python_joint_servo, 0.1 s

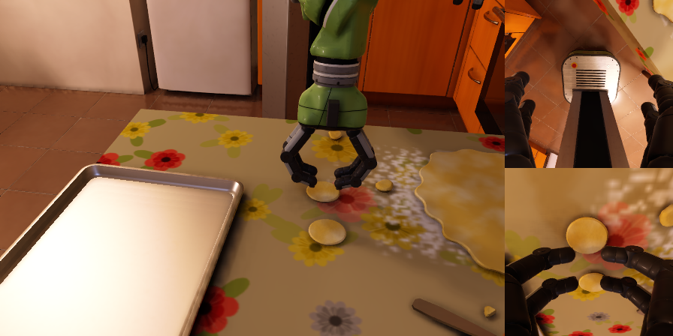R joints 36 -16 30 89 142 110 62, 389 -429 32, 15 -15 -98, 69 72 0, 24, tips 18 -21 131, 18 20 131, -18 20 131, -18 -20 131. L joints -36 -52 95 76 106 164 -128, 317 23 221, 0 0 -100, 0 -100 0, 126, tips 18 74 147, 18 -74 147, -18 -74 147, -18 74 147. Torso joints 718. Camera 766 -817 428, -68 46 -57, 57 82 -1
right.servo_j([0.622, -0.285, 0.522, 1.554, 2.486, 1.926, 1.089])
right.gripper.move(0.024)
right.move_thumb(0.018, -0.021, 0.131)
right.move_index(0.018, 0.020, 0.131)
right.move_middle(-0.018, 0.020, 0.131)
right.move_ring(-0.018, -0.020, 0.131)
left.servo_j([-0.634, -0.914, 1.654, 1.323, 1.849, 2.858, -2.230])
left.gripper.move(0.126)
left.move_thumb(0.018, 0.074, 0.147)
left.move_index(0.018, -0.074, 0.147)
left.move_middle(-0.018, -0.074, 0.147)
left.move_ring(-0.018, 0.074, 0.147)
torso.move(0.718)

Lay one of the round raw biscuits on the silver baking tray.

right.servo_j([0.621, -0.281, 0.511, 1.548, 2.495, 1.908, 1.100])
right.gripper.move(0.025)
right.move_thumb(0.018, -0.021, 0.130)
right.move_index(0.018, 0.020, 0.130)
right.move_middle(-0.018, 0.020, 0.130)
right.move_ring(-0.018, -0.020, 0.130)
